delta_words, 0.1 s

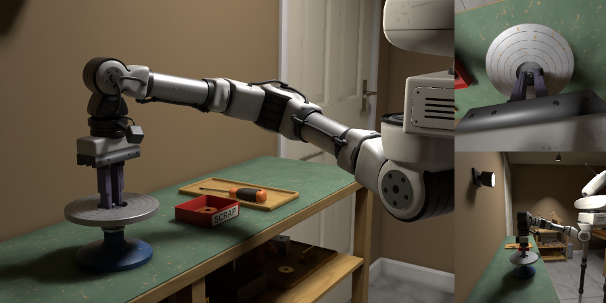R -213 291 967, -1 100 1, -56 0 -83, 16. Base. Camera 405, 0 21 98, 100 1 0

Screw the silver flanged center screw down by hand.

R right 0 ccw 30 close 8 B500500500
